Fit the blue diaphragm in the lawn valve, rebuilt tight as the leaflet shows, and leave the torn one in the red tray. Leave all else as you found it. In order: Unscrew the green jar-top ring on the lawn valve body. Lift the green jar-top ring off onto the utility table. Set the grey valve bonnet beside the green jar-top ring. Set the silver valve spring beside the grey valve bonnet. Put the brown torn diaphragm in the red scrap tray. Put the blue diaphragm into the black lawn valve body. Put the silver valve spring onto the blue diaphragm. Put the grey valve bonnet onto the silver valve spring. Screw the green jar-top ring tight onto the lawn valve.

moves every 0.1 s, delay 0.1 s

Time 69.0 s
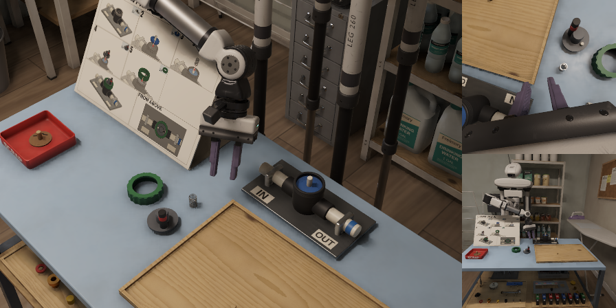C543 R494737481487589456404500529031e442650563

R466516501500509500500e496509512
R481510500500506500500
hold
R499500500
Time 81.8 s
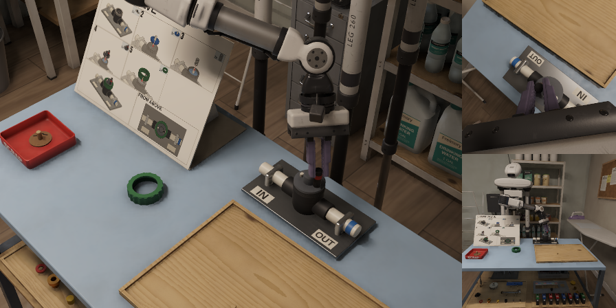C543 R544726471505589454401500490015e460651529

hold
hold
R499493502
R499480505
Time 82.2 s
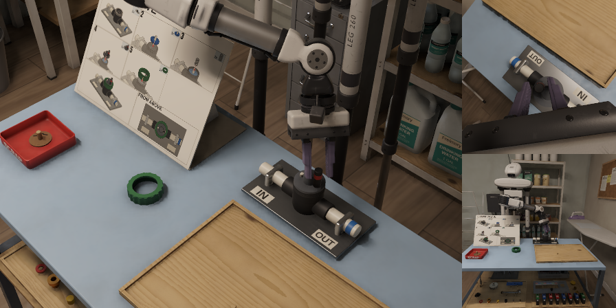C543 R544727471505589455401500490031e460651529

R492475508502498501540
R479481510504494502540
R464493510506491503540
R454503510507489503531
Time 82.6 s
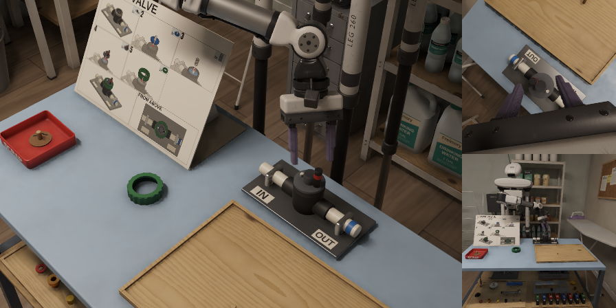C543 R538719474505590458401499485066e457646535

R448510510507489503500
R446513510508488503500
R446515509508488504500
R447515509508488504500
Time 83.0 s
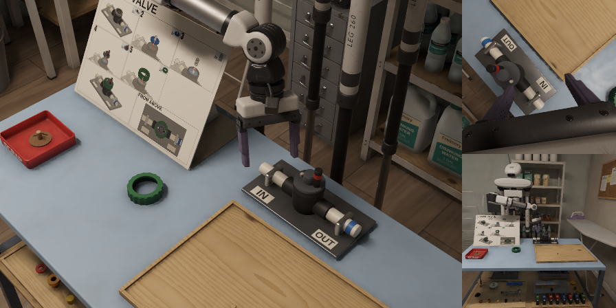C543 R518722478507594468405497469090e447647551

R447515509507488504500
R446514509507488504500
R446515509508488504500
R446515509508488504500
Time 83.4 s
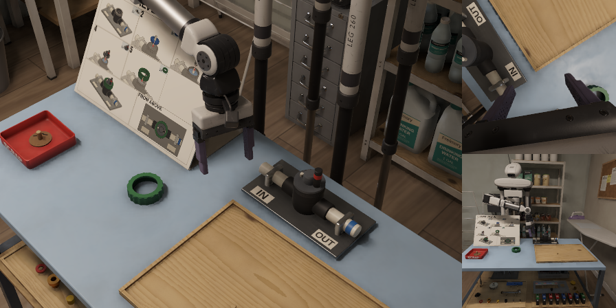C543 R496728481507597478412496453090e442650564

R446515509508488504500
R446514509508488504500
R446515509508488504500
R447515509507488504500
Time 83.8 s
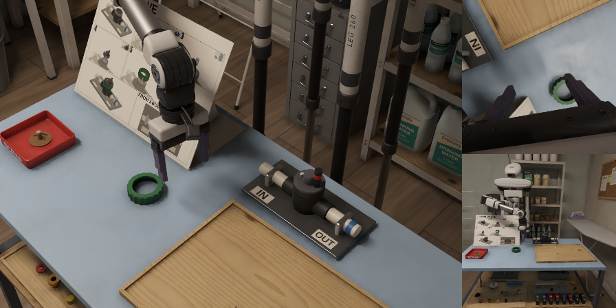C543 R474734484504599490421497438090e440653570

R452516509507489503500
R461516507506491503500
R475513504504494502500
R489507501
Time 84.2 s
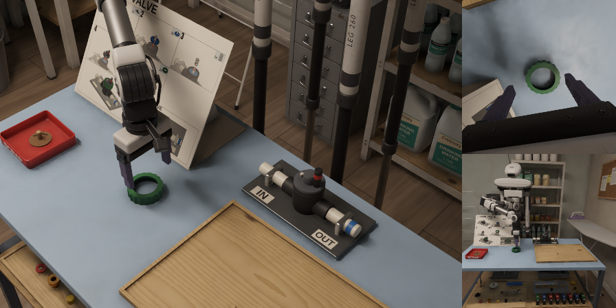C543 R457741487501600499431500428090e439656572

R497502501500499501500
hold
hold
R500513499500495500500
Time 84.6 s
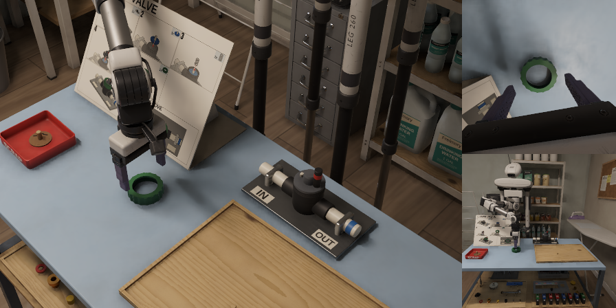C543 R455742488500600500432500427090e439657572

R500525499500490500500
R500530500500489500500
R500524500500491500500
R500514500500495500500
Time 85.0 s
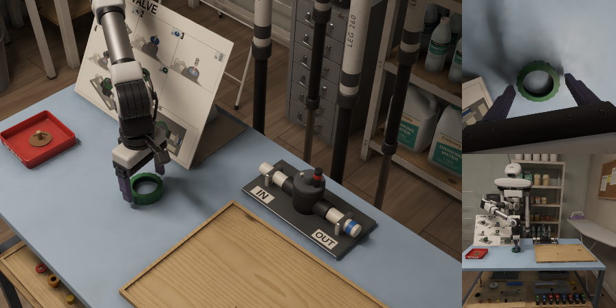C543 R455751487500600500441500419090e439661571

R500506500
hold
R500500500500500500460
R500499500500500500460
R500500500500500500460
hold
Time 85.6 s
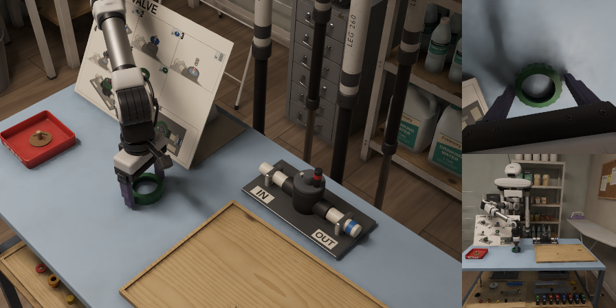C543 R455753487500600500444500417090e439663570

R500500500
R500500500500500500460
R500500500500500500490
R500500500500500500490
R500500500500500500490
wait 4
R503483499500497500500
